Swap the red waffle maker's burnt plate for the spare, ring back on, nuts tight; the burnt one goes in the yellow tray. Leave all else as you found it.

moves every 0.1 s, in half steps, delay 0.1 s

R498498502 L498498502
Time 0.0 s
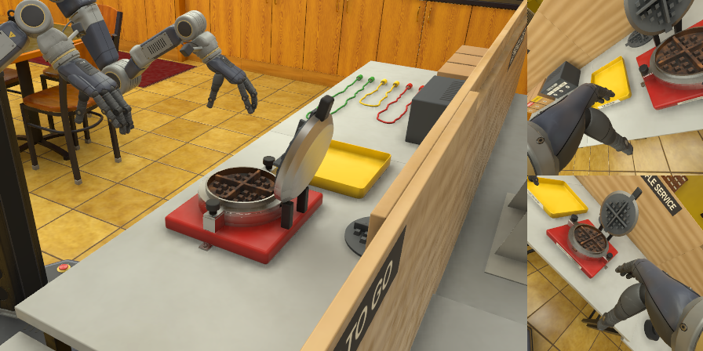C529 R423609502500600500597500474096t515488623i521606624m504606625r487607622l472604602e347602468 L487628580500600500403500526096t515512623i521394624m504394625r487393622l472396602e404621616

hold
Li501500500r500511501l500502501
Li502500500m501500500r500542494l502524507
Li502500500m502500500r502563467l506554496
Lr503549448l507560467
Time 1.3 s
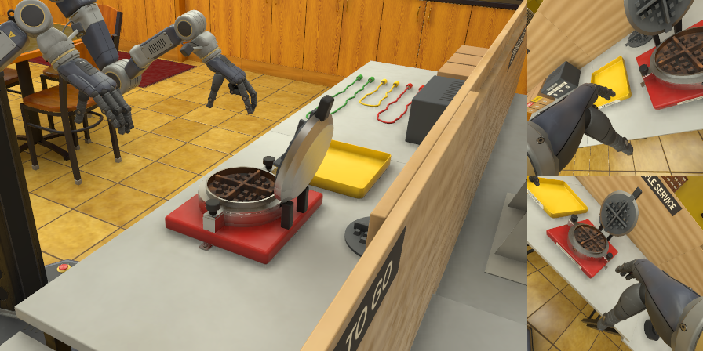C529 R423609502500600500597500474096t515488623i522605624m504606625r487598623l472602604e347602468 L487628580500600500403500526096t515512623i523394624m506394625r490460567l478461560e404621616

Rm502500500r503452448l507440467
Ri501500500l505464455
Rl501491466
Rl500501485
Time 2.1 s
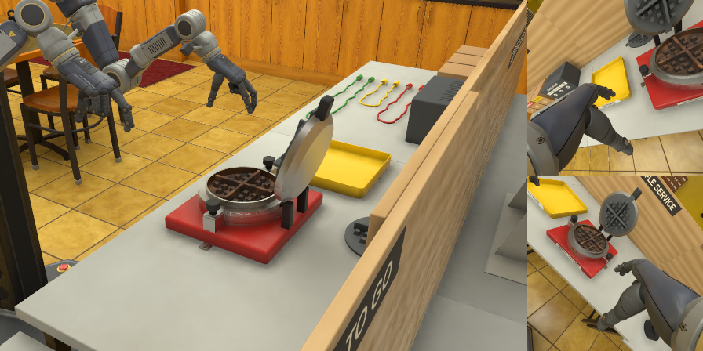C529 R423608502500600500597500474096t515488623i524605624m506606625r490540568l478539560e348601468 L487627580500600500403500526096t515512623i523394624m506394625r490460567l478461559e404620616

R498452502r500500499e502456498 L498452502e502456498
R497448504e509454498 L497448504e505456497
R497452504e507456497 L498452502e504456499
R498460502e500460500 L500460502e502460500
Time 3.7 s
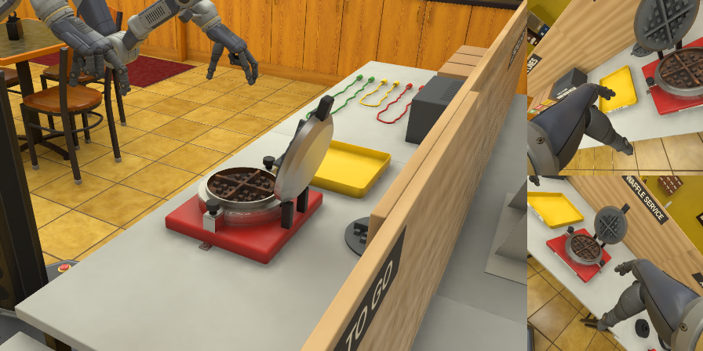C529 R424589501500600500596500473096t515488623i524605624m506606625r490540566l478539560e349581468 L488607579500600500404500527096t515512623i523394624m506394625r490460567l478461559e407600616

B533509479
B541511474
B547512470
B551512467
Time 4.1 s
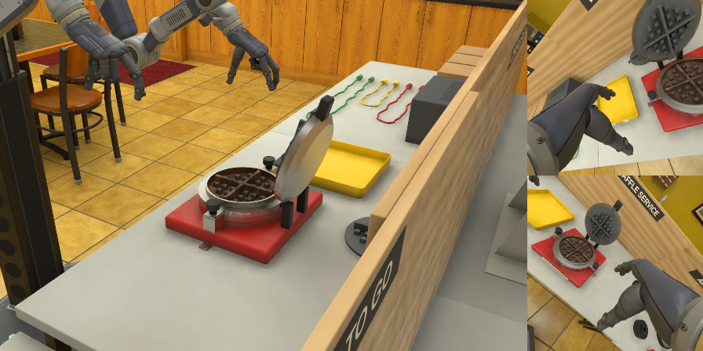C529 R436589494500600500594500465096t515488623i524605624m506606625r490540566l478539560e357581467 L507608566500600500406500534096t515512623i523394624m506394625r490460567l478461559e427600609

B551513467
B550513467
B547512469
B543510472
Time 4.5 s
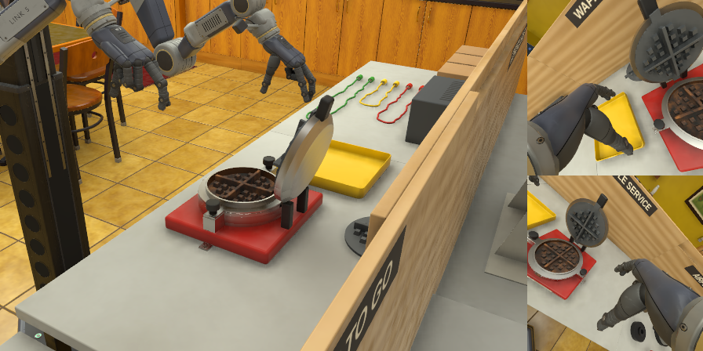C529 R448589485500600500590500457096t515488623i524605624m506606625r490540566l478539560e366581465 L525608550499600500410500543096t515512623i523394624m506394625r490460567l478461559e447600602

B536509477
B527507482
B517505489
B507502495
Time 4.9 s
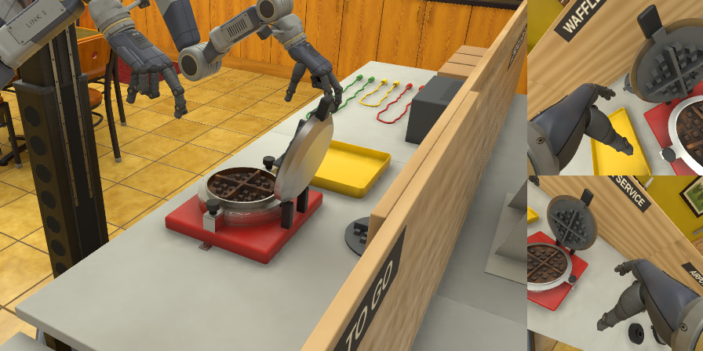C529 R457589476500600500587501451096t515488623i524605624m506606625r490540566l478539560e374581462 L538608537499600500413499549096t515512623i523394624m506394625r490460567l478461559e466600592

hold
hold
hold
hold
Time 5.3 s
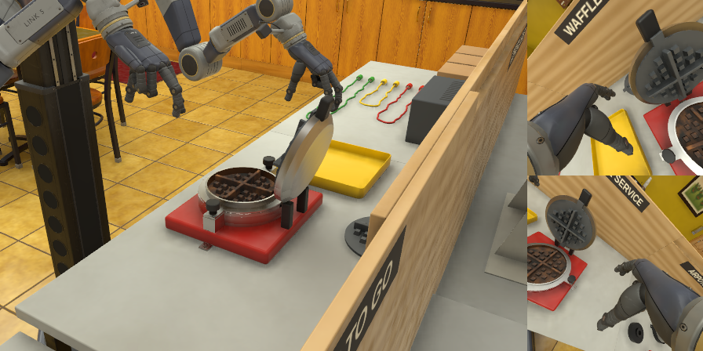C529 R455589477500600500587500451096t515488623i524605624m506606625r490540566l478539560e374581462 L537608537500600500413500549096t515512623i523394624m506394625r490460567l478461559e466600592

hold
hold
hold
hold
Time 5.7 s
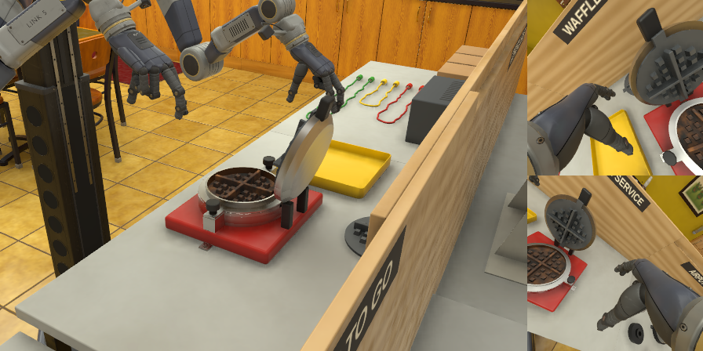C529 R457589476500600500587500451096t515488623i524605624m506606625r490540566l478539560e374581462 L538608536499600500413500549096t515512623i523394624m506394625r490460567l478461559e466600592

hold
R507514506500506500500t500503501i500494501m500497500 L491508504500506500500t500497501i500506501m500503500
R518534510500514500500t500511501i500485501m500488500 L484522507500514500500t500489501i500515501m500512500
R529558516500524500500t500512501i500486500m500488500 L473538511500524500500t500488501i500514500m500512500
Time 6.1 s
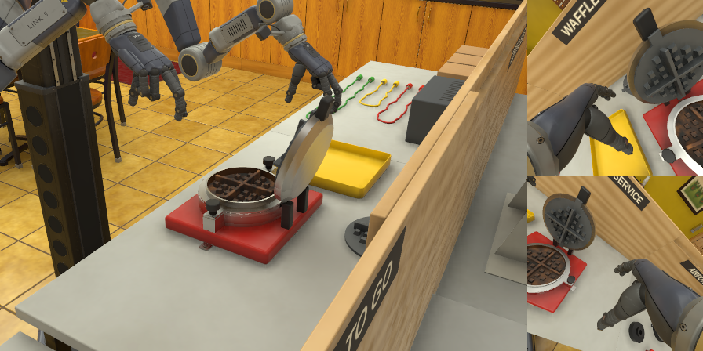C529 R458591477500600500585500448096t515490624i524601625m506604625r490540566l478539560e375582462 L536609537500600500414500552096t515510624i523399625m506396625r490460567l478461559e466601592

R537574520500532500500t500512500i500489500m500488500 L465548513500532500500t500488500i501511500m500512500
R540582523498536500500t500511500i500488500m500488500e537532528 L460552514498536500500t500489500i501512500m500512500
R540586523498536500500t500513500i500487500m500488500e541530529 L460552516498536500500t500487500i500513500m500512500
R542586523500536500500t500513500i500495500m500488500e544530534 L458554516500536500500t500487500i500505500m500512500
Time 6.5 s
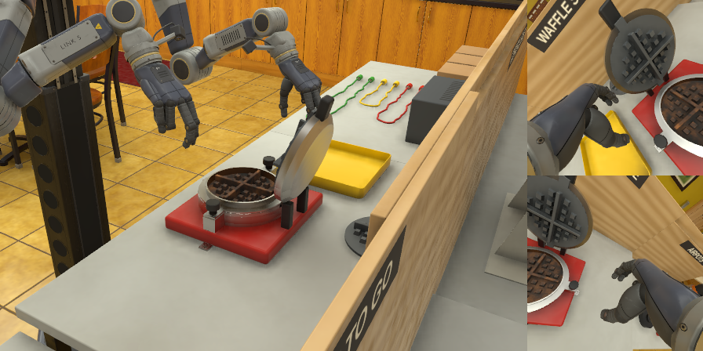C529 R467611481500600500568500427059t515508624i524580625m506585625r490540566l478539560e384590470 L528622540500600500432500573059t515492624i524420625m506415625r490460567l478461559e456607600

R543584521500536500500t500504500i500496500m500495500e548528536 L458554514500536500500t500496500i500504500m500505500
R541584521498536500500t500503500m500495500e548524536 L459554512500536500500t500497500m500505500
R539584520498536498500t500499500i500499500m500499500e548520534 L460552514500536500500t500501500i500501500m500501500
R535574519500532498500t500508499i500496499m500495499r500500499l501500499 L465546513500532500500t500492499i499504499m500505499r500500499l501500499
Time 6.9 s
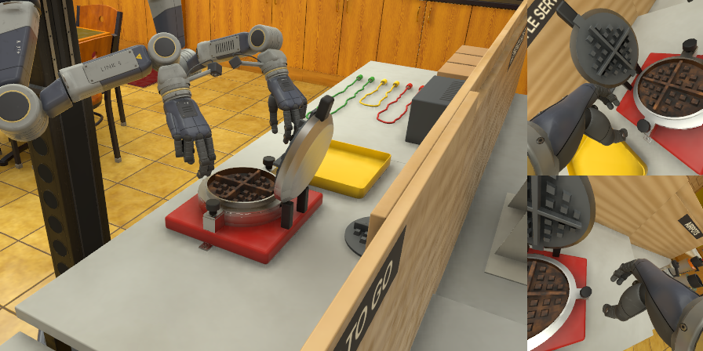C529 R477630486500600500545500411048t515514624i524577625m506577625r490540566l478539560e394596478 L519634542500600500455500589048t515486625i524423625m506423625r490460567l478461559e449609606

R529560516500526498500t500503500i500499500m500499500l501500500 L469540510500526500500t500497500i500501500m500501500l501500500
R520544510500518500500t500508499i500496500m500495499l500500499 L478528508500520500500t500492499i500504500m500505499
R513528507498512500500t500499500i500502500m500501500l500499500 L485516505500512500500t500501500i500498500m500499500
R505512505i500502500 L491508502500506502500i500498500
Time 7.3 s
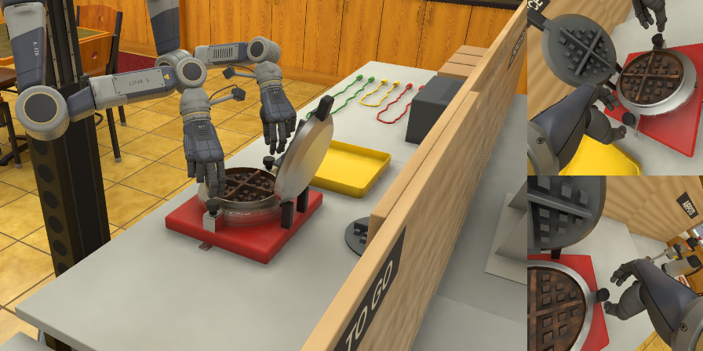C529 R482640488500600500532500405038t515521624i524574625m506574625r490540566l479539559e400597482 L515640544501600500468500595038t515479624i524426625m506426625r490460566l479461559e446610608

R500502502500502498500r500500501 L496502501
L500498502500500500500
Rl500501500
hold
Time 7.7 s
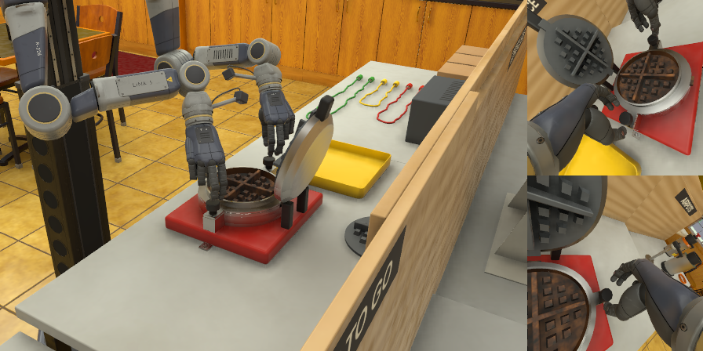C529 R482641488500600500530500405043t515518624i524576625m506576625r490540566l479539559e402598483 L514641544500600500470500595043t515482624i524424625m506424625r490460566l479461559e446610608

R500500502
hold
L498500502
hold
R496498501
R496496501
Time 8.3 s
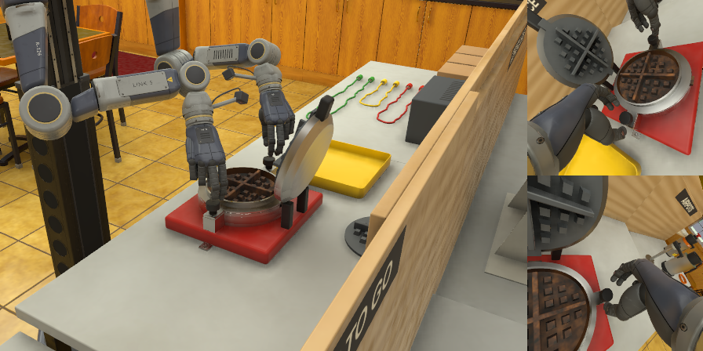C529 R482641488500600500530500405043t515518624i524576625m506576625r490540566l479539559e402598483 L514641544500600500470500595043t515482624i524424625m506424625r490460566l479461559e446610608

hold
hold
hold
R498508500500516500500t500503500i500499500m500499500r500500499 L498506500500516500500t500497500i500501500m500501500
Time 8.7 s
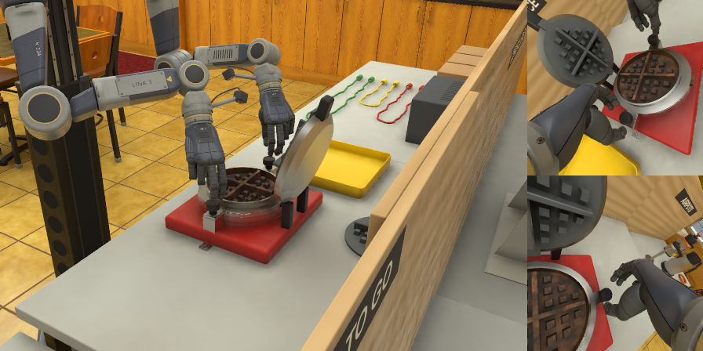C529 R482641488500600500530500405043t515518624i524576625m506576625r490540566l479539559e401598483 L514641544500600500470500595043t515482624i524424625m506424625r490460566l479461559e445610608

R498518500500532500500t501511498i500495499m500495499r500500498l500500499 L496516499500532500500t501489499i500505500m500504500r500499498l500500499
R498526500500538500500t500504500i500498500m500498500r500500499l500499500 L498524500500538500500t500496500i500502500m500502500r500499500l500501500
R498528500500538500500t500511498i499494499m500494499r500500498l500500498e532496515 L498528500500538500500t500503500r500500501l500500501
R498526500500538500500t499494501i500501501m500501501r500500501l500500501 L498526500500538500500l500500501
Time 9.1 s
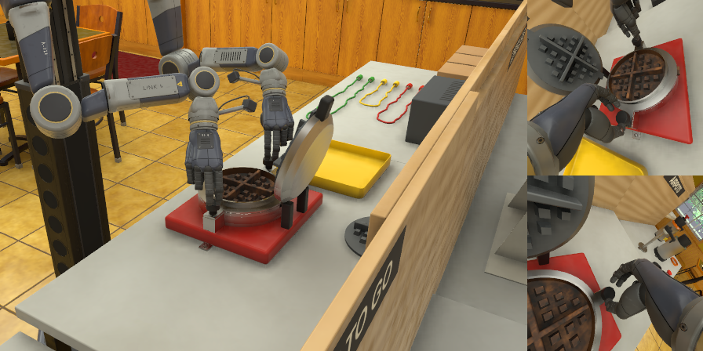C529 R482645488500600500508500400034t516525623i524573625m506573625r490540565l478539559e405598487 L514645544500600500492500600034t516476624i524427625m506427625r490459565l479461559e449609607

R498520500500538500500 L498520500500538500500
R498514502500538500500 L498512502500538500500
R498506502500536500500t500499500i500499500m500499500 L498506502500542500500
R498502500500532500500m500499500 L500502502500566500500t500493500i500503500m500503500r500500499l500500499
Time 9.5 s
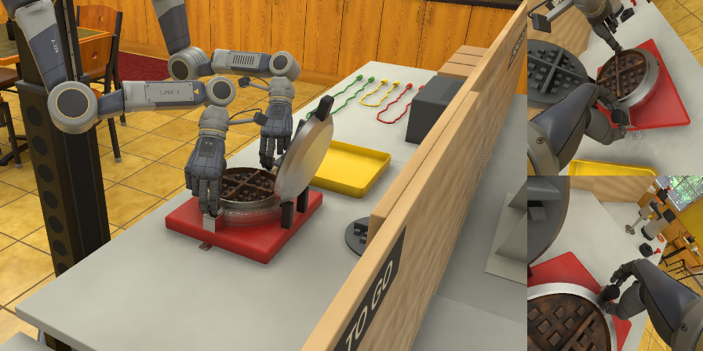C529 R482649488500600500479500402039t515520624i524574626m506574625r490540566l478539560e412597490 L514649544500600500522500598040t515481624i524426625m506426625r490460566l479461560e456607605

R498500500500528500500t500504500i500495500m500496500 L500500500500594500500t500497500r499500500l500500499
R500500500500524500500t500511500i500489500m500489500 L500498500500606500500t500490500i500511500m500510500l501500500
R500498500500524500500i500494500m500493500 L500498500500606500500t500491498i500504499m500504499r500500499l501500500
R498498502500524500500t500499500i500499499m500500499 L498498500500606500500t502473491i498512496m500511495r500500497l500500498
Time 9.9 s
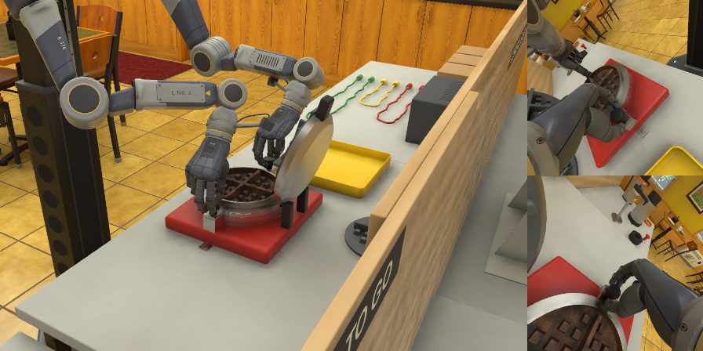C529 R482650488500600500458500409026t515526624i524567626m506568626r490540566l478539560e417596493 L514650543500600500580500560027t515474624i524432626m506432625r490460566l479461559e472599599

R497498504500516500500t503517494i499491496m500491495r500500498l501500498 L498498502500592500500t505460480i497521492m500519491
R498498502500468500500t505536484i497481493m499481491r500500497e479504483 L497498504498516500500t506455475i497525490m499522489r500500497l501500497
R496498501500416500500t507546474i496474489m499474487r500500497l501500497 L495498503498434500500t505455475i497527490m499524489r500500497
R496496501500394498500m499475488r500500497e413522457 L495496503500396500500i496528490l501499498
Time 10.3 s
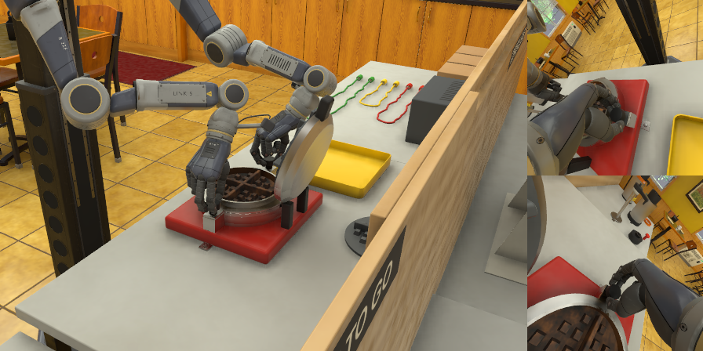C529 R482650488500600500468500405023t515529623i523565625m505567624r490540564l479539558e418596493 L514650543500600500595500530021t516469623i524432625m504434624r490460562l479461556e482589592

R496496501500390500500t506546473i497473489m500475488r500500497l501500497 L495498503500390500500t506455474i496527489r500500497l500500498
R496498501500390500500r500500497e402508459 L496498501500388500500i497527489l500500498
R496496499498390500500t501544474r500500497l500500498e406492450 L496498499500388500500t507456475i498526489m501522489r500499497l500500498
R496496497498388500500t500541477i493479491m506479489r500500497l500500498e417472438 L496498499500390500500t507457477i496525491m501521490l500499498
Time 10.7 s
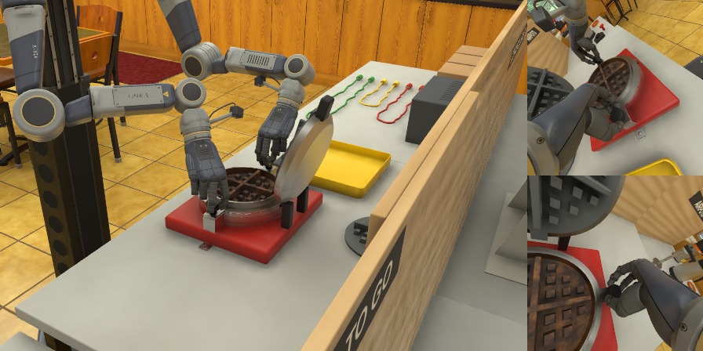C529 R482650489500600500557500418016t519531623i528560624m498564624r491540560l479539554e392599481 L514650544499600501532500595020t513470623i526434625m503435624r490460559l479460553e460606604

R497496495500390500500t499537481i493484493m507480490l500500498e434448423 L494498499498392498500t508460479i495523491m503519491r500499498
R497496493500394500500t498533485i494485495m507482492r499501498l500501498 L496498497498394498500t508461480i496522491m504516492r500499498l500499499
R497498495500398500500t497527489i496488495m505483492e494396403 L496498497500400500500t507465483i496520493m502516493r500499499l500499499
R497498493502418498500t499513496i498495498m499491497r500501500l501500500 L495496497500418500500t506472489i495516495m501513495r500499499l500499499
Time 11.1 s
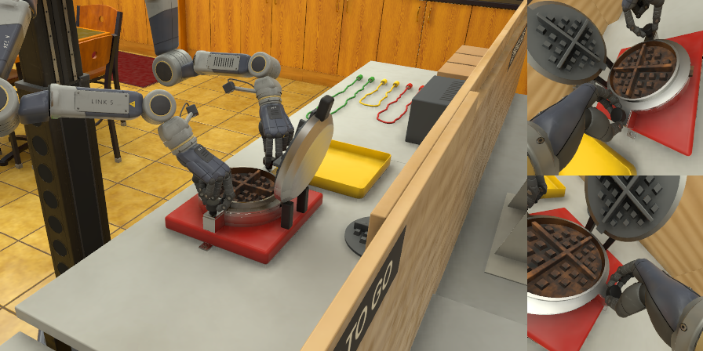C529 R482650489499600499597500476019t517530623i525561624m504567625r490540557l479540552e384590469 L514650544499600500463500593021t513470623i526433625m505435624r490459557l478459552e444610609

R500498492502442498500t503501499i500501500m496497499r501499501l500499501 L497496495498442498500t506479493i496512497m501509497r500499499l500499499
R499498494500452500500 L497496495498454498500t505486496i497509498m501506498
R499498494500456500500t498502500i499501501m500499500r500500505l500499504 L496496497500456498500t504489497i497507498m501504498r499499499
R501498494500456500500t495509500i497497500m507499500r499501507l500500506e539446481 L497498495500456500500t504489497m501503498
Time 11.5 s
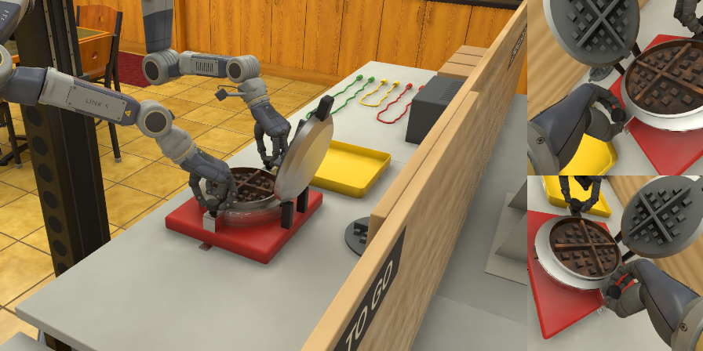C529 R481650489500600500598500521021t520528623i526563625m499566625r491539558l479539553e389569455 L513649544500600500426500567023t514471624i525432625m505435625r490458556l478458551e436611612

R501498494498456500500t496520495i497491497m506494497r499501504l500501503 L497498495500456500500t504487496i497509497m501504498
R501498494498456500500t499532488i497484495m504487495r499501499l500501499 L497498495500456500500t504481494i498512497m501506498
R503498495500454498500t499529489i497486495m501487495e492544517 L497498495500454498500t505471489i497517495m501512496r500500501
R505498495500454498500t498524492i498489496m500489496r500500497l501501498e493558525 L499496496502454498500t505467486i497519493m500514494
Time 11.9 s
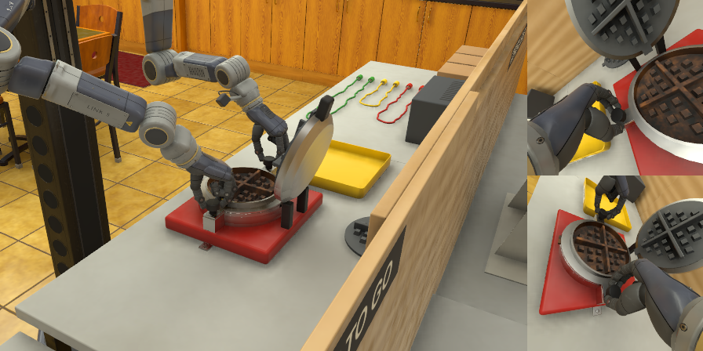C529 R481649488500600500583501556021t519530624i524564625m506567625r490541562l478540556e393566454 L513649544500600499406500534023t515471624i524433625m506434624r490457556l478458551e437611611

R505498495500448500500t498520494i498491497m500491497r500500497l501501498e510554529 L499498496502450500500
R505500495500426500500t497517495i498493498m500493498l501501498e542544533 L499498496500428500500t505469487i497518494r500499500e527496459
R505500495500406498500t497513496i498494498m500495498r500501497l500500498 L499498496500406500500t506472489i497516495m500512495
R505500497500396498500t496511497i499495499l500500498 L501498496500396500500t505474490i497515495m501511496
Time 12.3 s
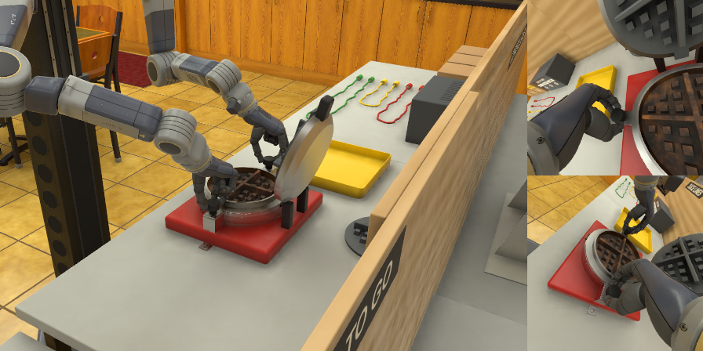C529 R481649488500600500551501586022t519529624i524565625m505568625r490541559l479541554e396574458 L513649544500600499400500490022t514471624i524433625m505434624r490457556l478458551e440611607

R507500497500390500500t497508498i499496499m500496499e624474540 L503498496502392500500t504481494i498511497m501508497
R506498499500388500500t499502500i500498500m500498500r500500501l500500501 L505498497502390500500t501493498i500504499m500503499
R507498504500404500500t500499500i499500500m501500500 L504498499500404500500t500501500i500499500m500499500
R505498503500482500500t500498500i500501500m500501500e527492516 L502498498500482500500t501501500i500497500m500497500
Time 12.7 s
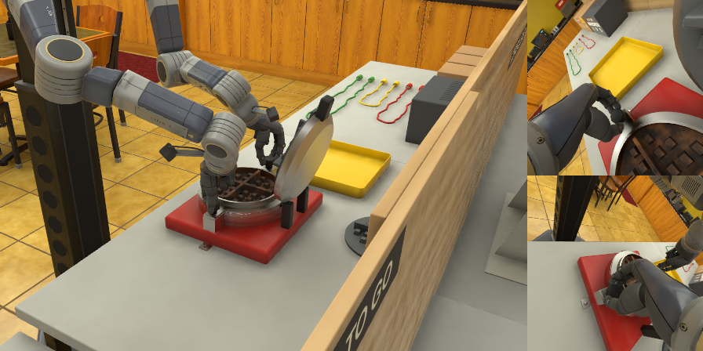C529 R481649487500600500466500594024t521529625i525566626m505569626r490541558l478541553e425569470 L513649543500600500444500417025t513473624i524433625m505434624r490457556l478458551e452603585

R502498502500566500500t499497500i499502500m500503500 L500498500500566500500t502502500i500496500m500496500
R496498501500604500500t499496500i499502499m500504500e393524447 L493498503502604500500t501502500i500495500m500497500
R495496503500610500500t498494500i499504499m500504500r500500502l501499502 L491498504502610500500t501504500i500498500m500497500r500502503l501502503
R497496504500606498500t497496500i499504499m501501500l501499504e392522471 L495498503500606500500r500501503l501503505
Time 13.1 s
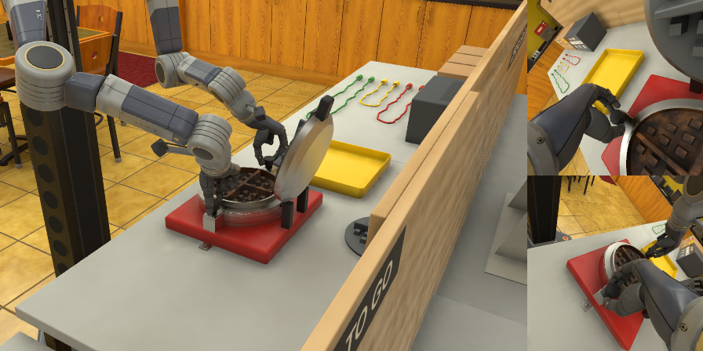C529 R482650487500600499518501598032t520525625i524570626m505572626r490541559l478541554e412572463 L513649543500600500410500457032t514476624i524428625m505429625r490457556l478458551e447608595

R500498502500602498500t496498500i499502500 L500500502500602500500m501499500r500502506l501502506
R502498502500590500500r500500502l500499504e431500486 L502500502500590500500r500501504
R501498504500576500500i500499500l500500502 L502500502498578498500r500500503l500500504
R499498504500570500500r500500502e458518506 L500500502498570498500r500500502l500500502
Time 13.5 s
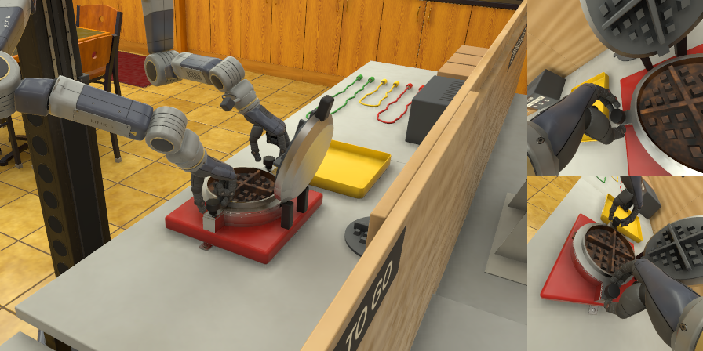C529 R481649487500600499578501562036t516522625i523573625m506573626r490541562l479539558e392575458 L513649543499600500404499527036t515479624i524428625m506428625r490459562l479461557e438611609

R499498506502568498500r500500502l500500501e453552529 L500500502500568500500r500500502l500500502
R499498504500568498500r500500502e460564545 L500498502500568500500r500500502
R500498502498568500500r500500502 L499498504500566500500
R500500500500572500500 L500500502500570500500r500501501
